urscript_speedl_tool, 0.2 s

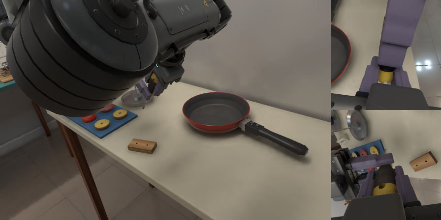R -62 279 616, -36 77 53, 43 64 -63, 33. L -74 311 633, 43 64 -63, -82 0 -57, 24. Base. Camera 475, -6 51 86, 99 12 0

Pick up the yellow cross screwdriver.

speedl(in_tool([0.000, 0.000, 0.000, 0.00, 0.00, 0.00]), a=5) # right
rq_move(193) # right
speedl(in_tool([0.000, 0.000, 0.000, 0.00, 0.00, 0.00]), a=5) # left
rq_move(142) # left
set_base([0.000, 0.000, 0.00])
